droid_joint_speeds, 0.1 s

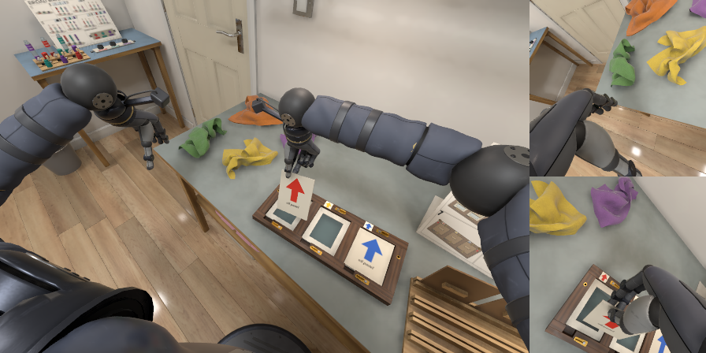R joints 88 -2 -92 73 73 -89 90, 531 104 160, -35 7 -93, 90 -25 -36, 0, tips 15 40 124, 23 53 125, 6 53 125, -10 42 56, -22 41 51. L joints 1 74 16 123 63 -95 48, 423 438 226, -14 -6 -99, -90 -40 16, 96, tips 15 12 123, 21 -106 124, 4 -106 125, -13 -107 122, -28 -104 102. Torso joints 662. Base. Camera 124 29 611, 62 23 -75, 35 -94 0

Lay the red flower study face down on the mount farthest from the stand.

[0.00, -0.03, 0.00, -0.05, 0.00, 0.00, -0.02, 1.00, 0.000, 0.000, 0.000, 0.000, 0.000, 0.000, 0.000, 0.000, 0.000, 0.000, 0.000, 0.000, 0.000, 0.000, 0.000, -0.01, -0.01, 0.01, -0.03, 0.00, 0.01, -0.03, 0.00, 0.000, 0.000, 0.000, 0.000, 0.000, 0.000, 0.000, 0.000, 0.000, 0.000, 0.000, 0.000, 0.000, 0.000, 0.000, -0.001, 0.000, 0.000, 0.00]
